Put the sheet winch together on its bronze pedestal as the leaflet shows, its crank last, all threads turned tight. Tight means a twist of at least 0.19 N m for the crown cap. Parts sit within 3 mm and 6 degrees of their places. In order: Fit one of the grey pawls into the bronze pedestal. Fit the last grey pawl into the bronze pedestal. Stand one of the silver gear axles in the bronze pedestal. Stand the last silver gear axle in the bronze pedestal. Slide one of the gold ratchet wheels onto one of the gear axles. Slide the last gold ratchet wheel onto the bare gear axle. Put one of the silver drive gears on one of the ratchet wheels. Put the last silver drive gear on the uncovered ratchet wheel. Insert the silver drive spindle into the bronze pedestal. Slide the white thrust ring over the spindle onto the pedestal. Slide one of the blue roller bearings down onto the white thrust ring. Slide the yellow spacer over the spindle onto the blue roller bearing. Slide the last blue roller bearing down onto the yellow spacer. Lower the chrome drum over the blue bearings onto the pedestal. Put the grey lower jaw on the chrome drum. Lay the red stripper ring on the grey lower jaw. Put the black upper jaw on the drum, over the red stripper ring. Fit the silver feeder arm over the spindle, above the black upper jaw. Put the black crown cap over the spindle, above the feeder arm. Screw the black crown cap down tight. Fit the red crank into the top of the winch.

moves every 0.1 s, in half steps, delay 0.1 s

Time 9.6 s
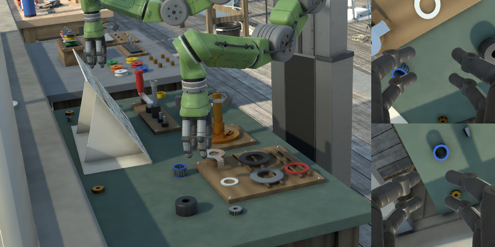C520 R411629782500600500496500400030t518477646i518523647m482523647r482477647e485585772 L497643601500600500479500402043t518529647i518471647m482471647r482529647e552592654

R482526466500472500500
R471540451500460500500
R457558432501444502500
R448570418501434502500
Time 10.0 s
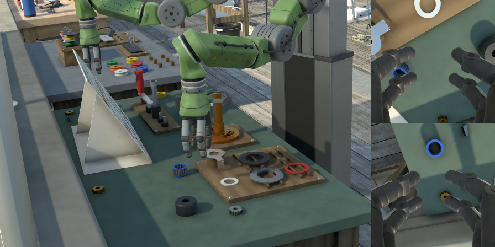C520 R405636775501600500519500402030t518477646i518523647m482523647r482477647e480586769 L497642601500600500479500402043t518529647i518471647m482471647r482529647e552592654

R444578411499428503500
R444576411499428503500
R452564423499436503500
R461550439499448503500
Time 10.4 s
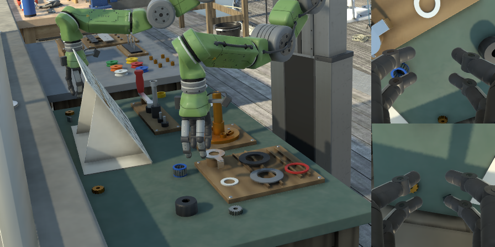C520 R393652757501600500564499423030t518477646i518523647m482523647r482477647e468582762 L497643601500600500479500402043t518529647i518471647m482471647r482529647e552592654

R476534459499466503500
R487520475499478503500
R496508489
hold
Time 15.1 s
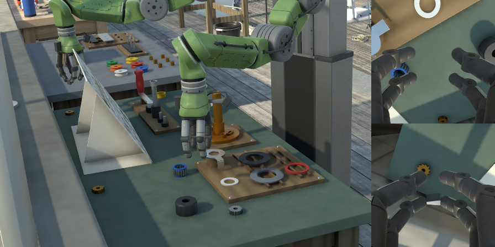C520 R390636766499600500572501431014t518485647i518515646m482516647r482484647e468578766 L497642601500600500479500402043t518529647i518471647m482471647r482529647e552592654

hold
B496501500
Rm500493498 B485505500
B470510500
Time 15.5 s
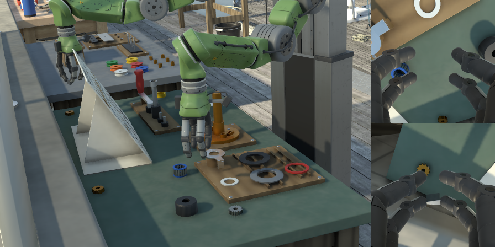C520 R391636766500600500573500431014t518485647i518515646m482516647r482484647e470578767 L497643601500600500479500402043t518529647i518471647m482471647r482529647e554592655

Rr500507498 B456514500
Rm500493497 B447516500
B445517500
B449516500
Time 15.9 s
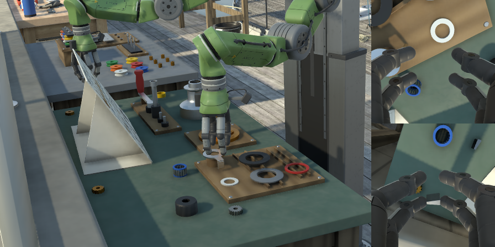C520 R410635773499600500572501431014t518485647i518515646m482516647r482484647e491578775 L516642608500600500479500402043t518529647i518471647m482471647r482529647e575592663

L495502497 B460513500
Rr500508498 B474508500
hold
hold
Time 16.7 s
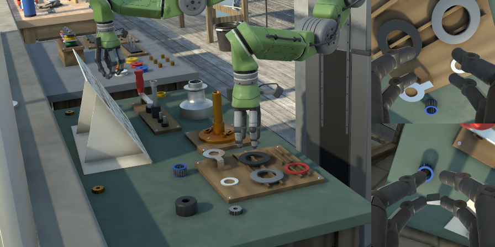C520 R422637778500600501573500431014t518485647i518515646m482516647r482484647e501578779 L529643613501600500479500402043t518529647i518471647m482471647r482529647e585592667

hold
Rr500509497
hold
hold
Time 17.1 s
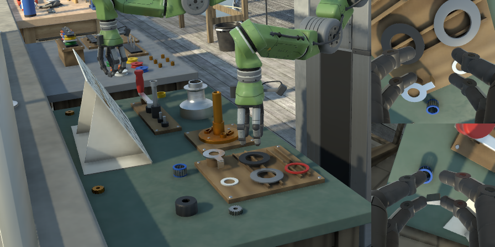C520 R424635779499600500572501431014t518485647i518515646m482516647r482484647e502578779 L531642614500600500479500402043t518529647i518471647m482471647r482529647e585592667

hold
hold
Rm500491497
R507496496
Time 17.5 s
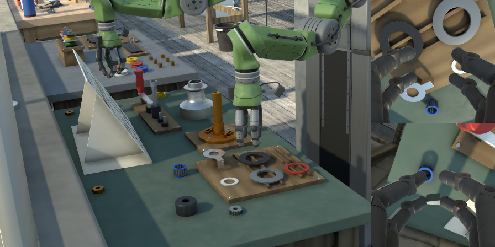C520 R424636778500600500573501431014t518485647i518515646m482516647r482484647e502578779 L530643614500600500479500402043t518529647i518471647m482471647r482529647e586592667

R507496483500504500500
R511498463500508500500r500509496
R515498436500512500500
R523498410500516500500
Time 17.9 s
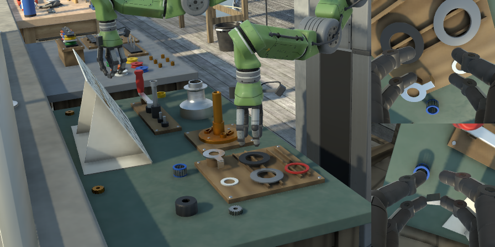C520 R425636773500600500570501428014t518485647i518515646m482516647r482484647e503579776 L530642614500600500479500402043t518529647i518471647m482471647r482529647e585592667

R533496390500520500500
R541498379500522500500r500509497
R546498376498524501500
R551500378498526501500m500490497r500510497
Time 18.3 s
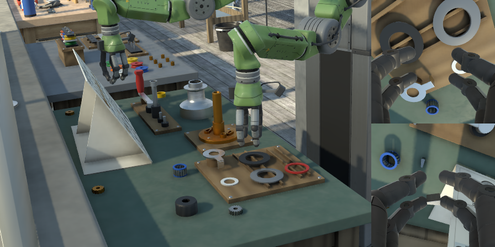C520 R431636750500600501559501419014t518485647i518515646m482516647r482484646e507582766 L531642614500600500479500402043t518529647i518471647m482471647r482529647e585592667

R556500383498524501500
R562506387499524498500
R570516391499524498500m500490497
R577528395497524499500
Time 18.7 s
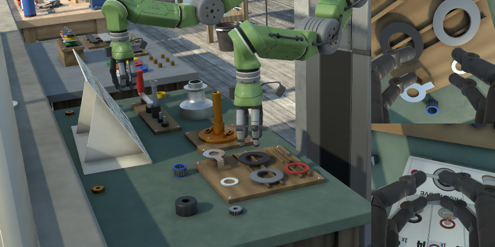C520 R442637725500600501543501410014t518485647i518515646m482516647r482484647e513585756 L531643614500600500479500402043t518529647i518471647m482471647r482529647e585592667

R585544399498524501500
R589554406498524501500
R590562409498524501500
R583562420497522499500
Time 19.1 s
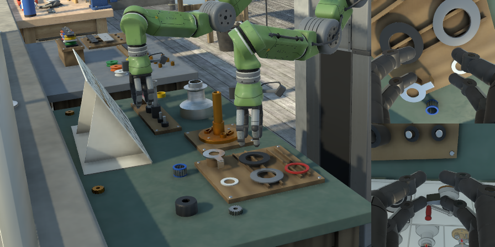C520 R459647704500600501527501404014t518485647i518515646m482516647r482484647e523591749 L531643613500600500479500402043t518529647i518471647m482471647r482529647e585592667

R571562435497518499500
R551558456497514499500
R530552476498508501500m500489496
R513540489
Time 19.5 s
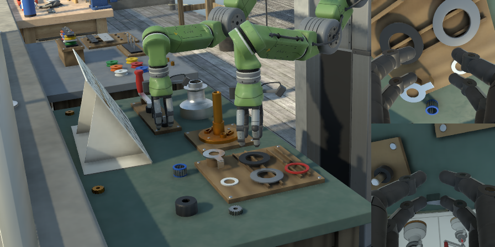C520 R472660691500600501515501401014t518485647i518515646m482516647r482484647e527594746 L531643613500600500479500402043t518529647i518471647m482471647r482529647e585592667

R506526498r500511496
R501512502
hold
hold
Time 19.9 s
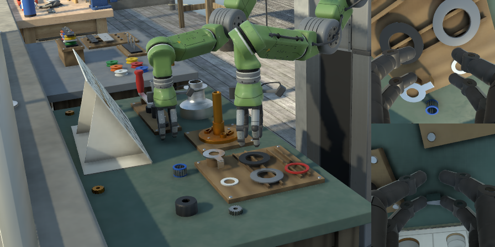C520 R473665690500600500515500401014t518485647i518515646m482516647r482484647e527594745 L531643613500600500479500402043t518529647i518471647m482471647r482529647e585592667

hold
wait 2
R499498504
hold
hold
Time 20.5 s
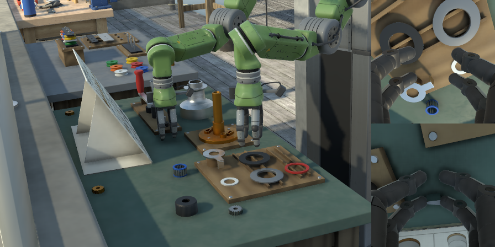C520 R473665691500600500515500401014t518485647i518515646m482516647r482484647e527594746 L531643613500600500479500402043t518529647i518471647m482471647r482529647e585592667

hold
Rt500495500i500505500m500494496r500506497
Rt500492500i500508500m500497496r500503497
Rm500499497r500501497
Rt500497500i500504500m500500498r500501498
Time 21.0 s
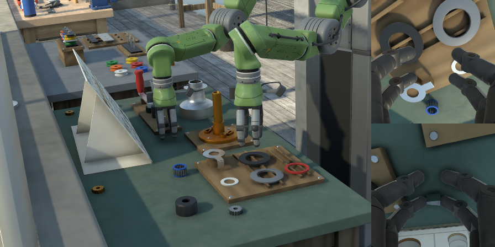C520 R473665691500600500515500401025t518479647i518520646m482516645r482484646e527594746 L531643613500600500479500402043t518529647i518471647m482471647r482529647e585592667

Rm500500499r500500499
Rm500501500r500499500
Rm500502500r500498500
Rm500502501r500497501
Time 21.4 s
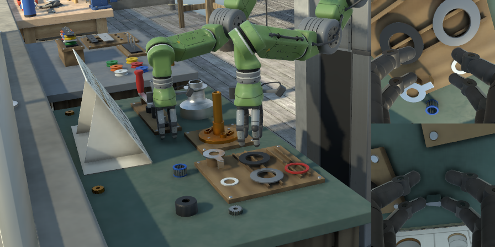C520 R473665691500600500515500401029t518477647i518523646m482518644r482482645e527594746 L531643613500600500479500402043t518529647i518471647m482471647r482529647e585592667

Rm500504502r500496502
hold
hold
R503494501r500499500
R501486502500498500500r500499500
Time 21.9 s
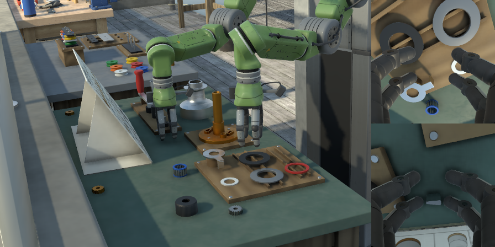C520 R473665691500600500515500401030t518477647i518523646m482522646r482479647e527594746 L531643613500600500479500402043t518529647i518471647m482471647r482529647e585592667

R501474502500488500500
R499466503500472500500
R496462501500450500500
R494464502500430500500
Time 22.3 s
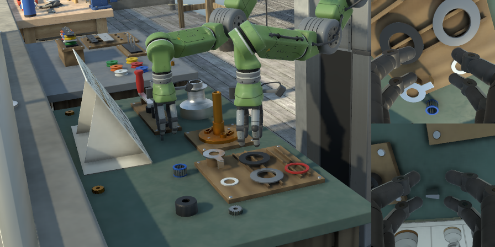C520 R473659690500600500528500404030t518477647i518523646m482522646r482478646e527593746 L531643613500600500479500402043t518529647i518471647m482471647r482529647e585592667

R492472501500410500500
R492484501500398500500
R491492499500390500500
R491496499500390500500
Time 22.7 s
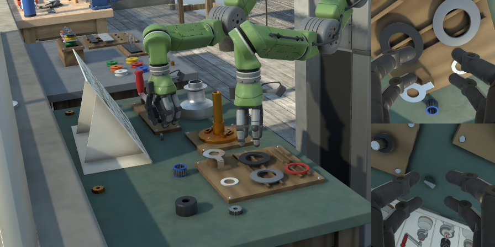C520 R471655690500600500581500441030t518477647i518523646m482522646r482478646e526591745 L531643613500600500479500402043t518529647i518471647m482471647r482529647e585592667

R490498501500390500500
R490498501500388500500
R490498501501390502500
R491496499501390502500
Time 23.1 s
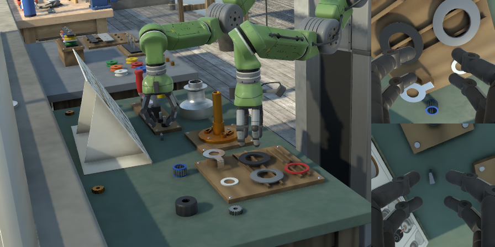C520 R469655690500600500599500517030t518477647i518523646m482522646r482478646e524589744 L531643613500600500479500402043t518529647i518471647m482471647r482529647e585592667

R492498501500390500500
R490498501500390500500
R490500501500390500500
R492502501500392500500
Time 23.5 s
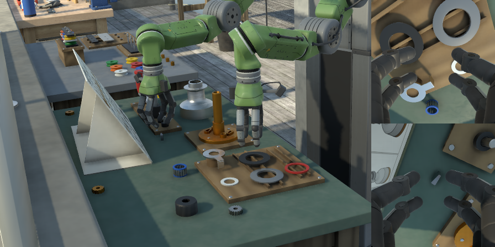C520 R466654690500600500557500582030t518477647i518523646m482522646r482478646e522586743 L531643613500600500479500402043t518529647i518471647m482471647r482529647e586592667

R494508500498404501500
R494514500498422501500
R496516501500444500500
R498510501500466500500
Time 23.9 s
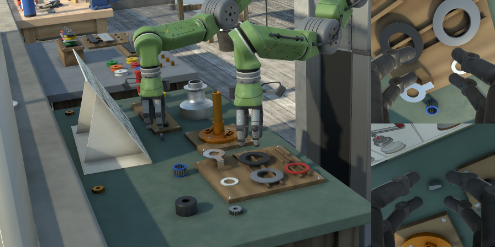C520 R465657689500600500497500600030t518477647i518523646m482522646r482478646e520584742 L531643613500600500479500402043t518529647i518471647m482471647r482529647e586592667

R501506502500484500500
hold
hold
hold
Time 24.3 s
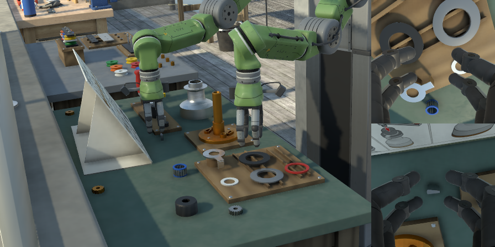C520 R464658689500600500486500599030t518477647i518523646m482522646r482478646e520584742 L531643613500600500479500402043t518529647i518471647m482471647r482529647e586592667

hold
R499504503
R499512503499502503500
R499518503
R501522502
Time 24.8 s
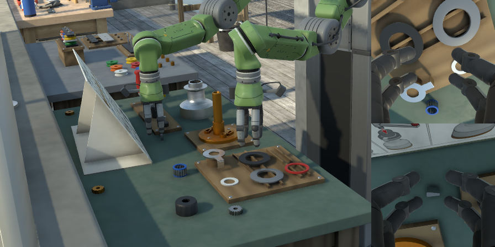C520 R464661689500600500487500599030t518477647i518523646m482522646r482478646e520585742 L531643613500600500479500402043t518529647i518471647m482471647r482529647e586592667

R501520502
R503516503
R501508502
hold
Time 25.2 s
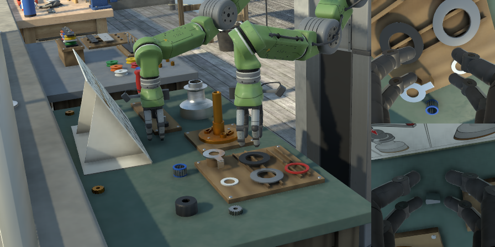C520 R464665689500600500487500599030t518477647i518523646m482522646r482478646e520585741 L531643613500600500479500402043t518529647i518471647m482471647r482529647e586592667

R501498502
Rt500503500i500498500m500498500r500503500
Rt500505500i500495500m500496500r500505500
Rt500505500
Rt500504500i500495500m500496500r500504500
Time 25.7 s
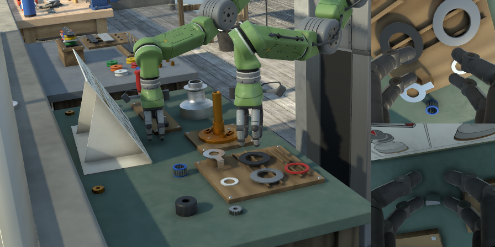C520 R464665689499600500487500599023t518481647i518520646m482519646r482481647e520585741 L531643613500600500479500402043t518529647i518471647m482471647r482529647e586592667

Rt500502499i500497499r500503499
Rt500505498i500492497m500493498r500508497
Rt500508497i500488496m500488496r500513495
Rt500507497i500490496m500488495
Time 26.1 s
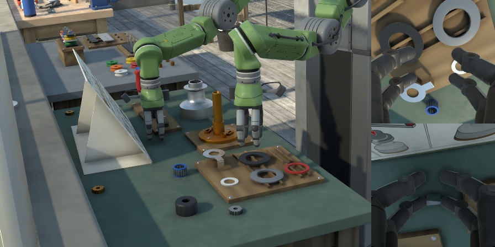C520 R464665689499600500487500599011t518486645i518513645m482517646r482484646e520585741 L531643613500600500479500402043t518529647i518471647m482471647r482529647e586592667

Ri500494498r500512496
Rt500494503i500508504m500499501r500500501
hold
Rr500500501
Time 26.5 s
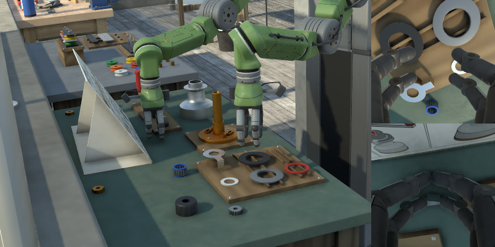C520 R464665689499600500487500599007t518488645i518510645m482517647r482484647e520585741 L531643613500600500479500402043t518529647i518471647m482471647r482529647e586592667

Rr500501500
R505492503m500498500r500502500
R509480501500504500500
R525462500500514500500m500497499
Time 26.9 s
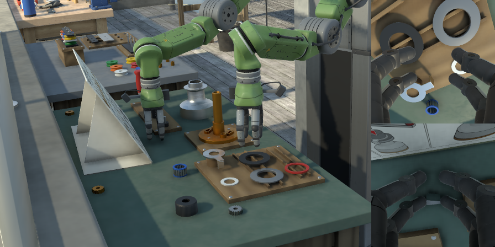C520 R464664689499600500487500599014t518485647i518515647m482517648r482483647e520586742 L531643613500600500479500402043t518529647i518471647m482471647r482529647e586592667

R548450499500526500500r500503499
R581448497499540498500e551512521 Le497500497
R606452495499554498500m500497499
R616466496501560497500
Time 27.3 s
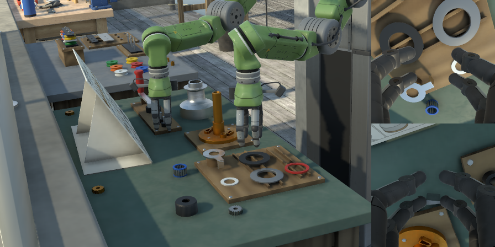C520 R476654688499600499509501600015t518485647i518515647m482517647r482483647e531589747 L531643614500600500479500402043t518529647i518471647m482471647r482529647e585592667

R613484497502560499500m500496498r500504498
R591504495501550497500
R566518497499536498500
R537520498499520498500
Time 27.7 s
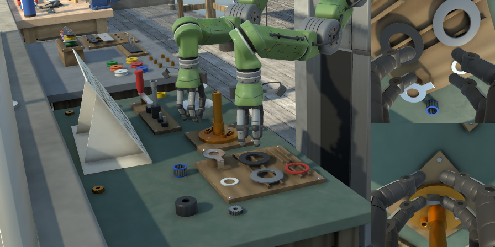C520 R497652687499600500546501589015t518485647i518515647m482516647r482483647e541594751 L531642613500600500479500402043t518529647i518471647m482471647r482529647e585592667

R517518501r500504499
R504512501m500496499
R501504502500502500500
Rr500505499
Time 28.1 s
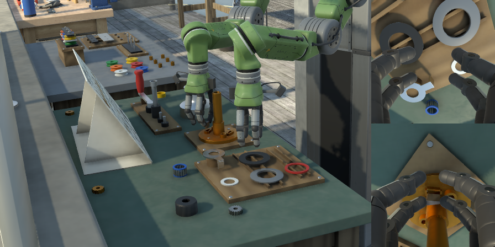C520 R500655686500600500551500586015t518485647i518515647m482516647r482483647e542595752 L531643613500600500479500402043t518529647i518471647m482471647r482529647e585592667

R501498504500500500500m500495499
hold
Rr500505498
Rm500495498
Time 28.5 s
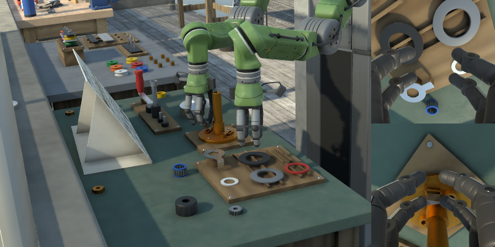C520 R500655687500600500552500586015t518485647i518515647m482516647r482484647e542595752 L531643613500600500479500402043t518529647i518471647m482471647r482529647e585592667

R503502501
R502504499500498500500r500505498
R503506501m500494498
R503506501r500506498
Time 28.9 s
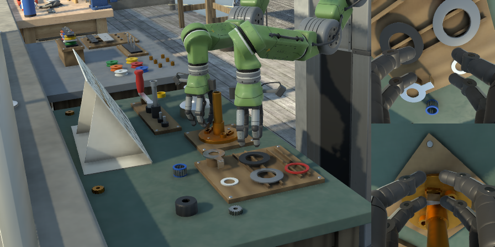C520 R500656686500600500551500586015t518485647i518515647m482516647r482484647e542595752 L531643613500600500479500402043t518529647i518471647m482471647r482529647e585592667

R503506501
R501508502
R501508502
R501508502
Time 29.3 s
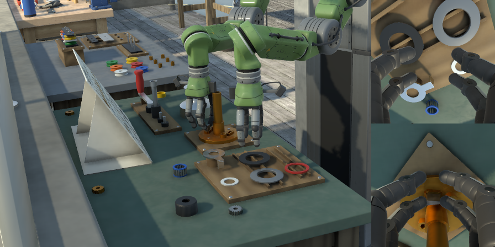C520 R500658686500600500551500586015t518485647i518515647m482516647r482484647e542595752 L531643613500600500479500402043t518529647i518471647m482471647r482529647e585592667

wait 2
Rm500493498
Rr500507498
Rt500497500i500503500m500496498r500504499
R501500502t500494500i500506500m500500498r500500499
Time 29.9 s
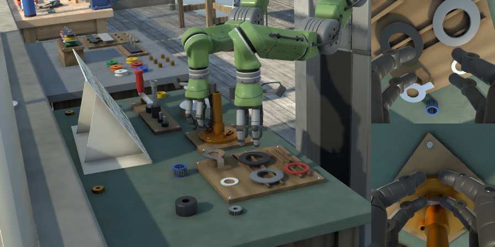C520 R500659686500600500551500586015t518485647i518515647m482516647r482484647e542595752 L531643613500600500479500402043t518529647i518471647m482471647r482529647e585592667

Rt500495500m500501498r500499499
Rm500501499
Rm500501500r500499499
Rm500502501r500498500
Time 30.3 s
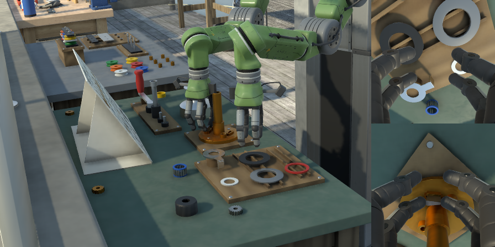C520 R500659686500600500551500586026t518479647i518521647m482518645r482482646e542595752 L531643613500600500479500402043t518529647i518471647m482471647r482529647e585592667

Rm500503501r500497501
hold
Rm500503501
R501498502t500498500i500502500m500505501r500498500
R501490504m500506501r500498500
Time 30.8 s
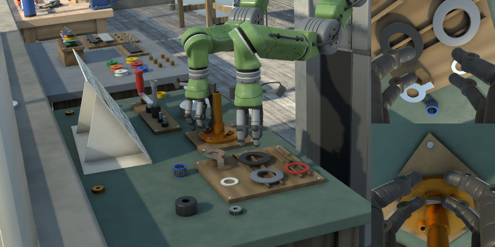C520 R500659686500600500551500586026t518479647i518521647m482519646r482480647e542595752 L531643613500600500479500402043t518529647i518471647m482471647r482529647e585592667

R499482504500504500500t500499500i500501500m500506501
R490464514500516500500m500503501
R478448524500534500500m500499500
R461430540500558500500
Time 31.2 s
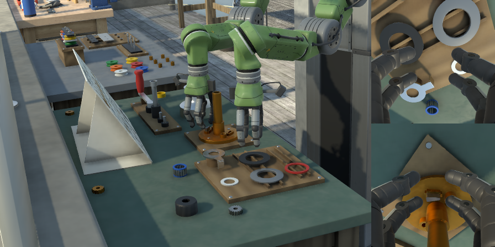C520 R499653688500600500557500582029t518477647i518522647m482524647r482478647e542594753 L531643613500600500479500402043t518529647i518471647m482471647r482529647e585592667

R447420551500576500500
R435414564500594500500
R428418570500604500500
R427430572502608499500
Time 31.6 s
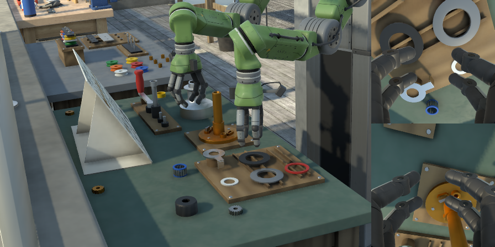C520 R487637699499600499593501537029t518477647i518522647m482523647r482478647e538591756 L531643613500600500479500402043t518529647i518471647m482471647r482529647e585592667

R427444572502608499500
R425462573502610499500
R425478573502610499500e461486509
R427490572500608500500e459490511
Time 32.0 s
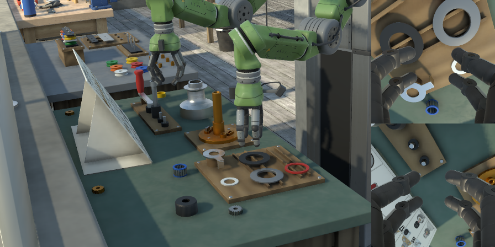C520 R472627714500600500592500460029t518477647i518522647m482523647r482478647e530587758 L531643613500600500479500402043t518529647i518471647m482471647r482529647e585592667

R427496572500608500500e459494516
R427500572500610500500e457494516
R427498572500610500500
R429500572500608500500
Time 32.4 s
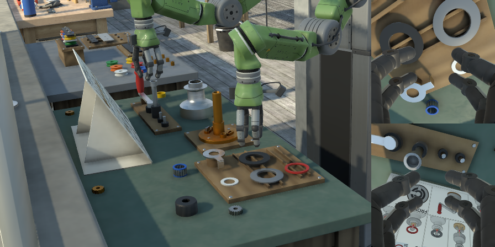C520 R457627729501600499537499407029t518477647i518522647m482523647r482478647e522586762 L531642614500600500479500402043t518529647i518471647m482471647r482529647e585592667

R429498572503608501500
R429498572503608501500
R429498572501608502500
R431502567501602502500
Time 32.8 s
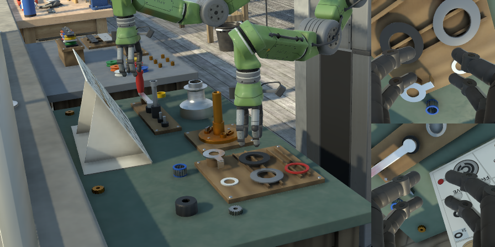C520 R441627744501600500460500408029t518477647i518522647m482523647r482478647e511586766 L531643614500600500479500402043t518529647i518471647m482471647r482529647e585592667

R438508562501596502500
R452524552501578502500
R466540536501558502500
R482560521501534502500
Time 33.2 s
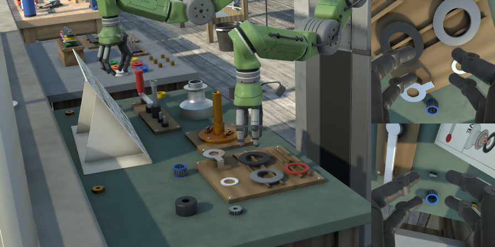C520 R429631756501600500414501449029t518477647i518522647m482523647r482478647e503585770 L530642614500600500479500402043t518529647i518471647m482471647r482529647e585592667

R492574509501516502500
R500582500
R503582497499500503500
R505572496
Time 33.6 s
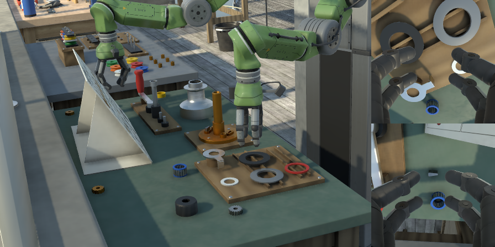C520 R427646758501600500408501460029t518477647i518522647m482523647r482478647e503587770 L531642614500600500479500402043t518529647i518471647m482471647r482529647e585592667

R506562498
R504542499
R504526499
R504510499
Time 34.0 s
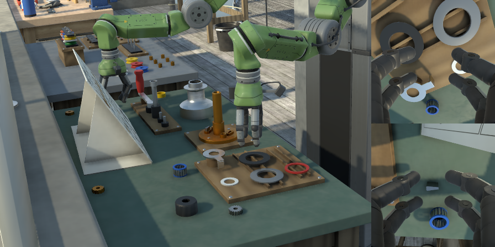C520 R427658758500600500408500460029t518477647i518522647m482523647r482478647e503588770 L530642614500600500479500402043t518529647i518471647m482471647r482529647e585592667

hold
hold
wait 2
R504498499
R506498498
